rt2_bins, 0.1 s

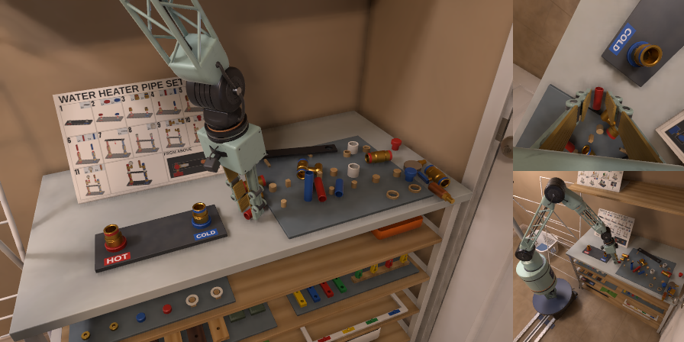R 787 -169 37, 19 -6 -98, 31 95 0, 37. Base. Camera 137 -496 623, 75 35 -55, 40 -92 -4

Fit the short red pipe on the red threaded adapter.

0 128 128 127 128 128 128 201 128 128 128
